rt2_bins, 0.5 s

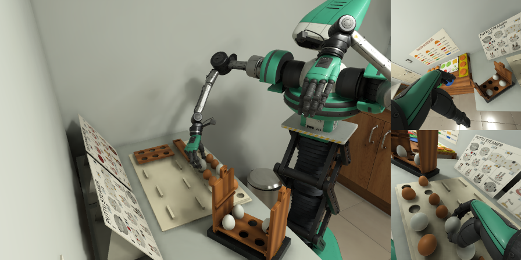R 366 -386 64, -5 34 -94, 98 18 1, 36, tips 14 21 124, 24 72 125, 6 72 125, -10 41 57, -21 40 52. L 457 124 512, 0 0 -100, -100 0 0, 96, tips 15 12 123, 21 -106 124, 4 -106 125, -13 -107 122, -28 -104 102. Base. Camera 1245 403 829, -66 -61 -44, -66 75 -4

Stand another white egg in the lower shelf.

0 138 197 169 125 129 133 199 128 128 128 128 128 128 128 128 128 128 129 127 128 129 127 128 128 128 128 128 128 0 128 128 128 128 128 128 128 128 128 128 128 128 128 128 128 128 128 128
